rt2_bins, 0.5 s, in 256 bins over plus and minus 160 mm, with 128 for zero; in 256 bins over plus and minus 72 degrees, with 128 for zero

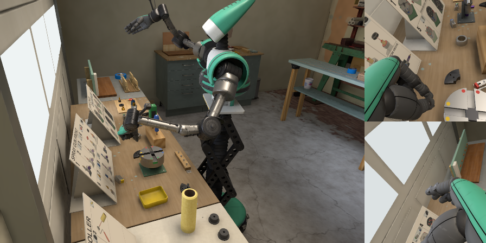R 509 -223 633, 76 40 -51, 40 -91 -11, 96, tips 15 -12 123, 21 106 124, 4 106 125, -13 107 122, -28 104 102. L 459 310 201, -29 -26 -92, -69 72 1, 0, tips 15 -41 125, 17 -52 126, 7 -44 70, -10 -40 62, -21 -39 56. Base. Camera 347 1384 832, -9 -89 -45, -100 9 3

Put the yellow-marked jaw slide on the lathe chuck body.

0 128 128 128 128 128 128 0 128 128 128 128 128 128 128 128 128 128 128 128 128 128 128 144 139 97 143 112 120 156 128 159 130 126 100 130 128 128 132 128 129 131 127 128 130 128 128 128
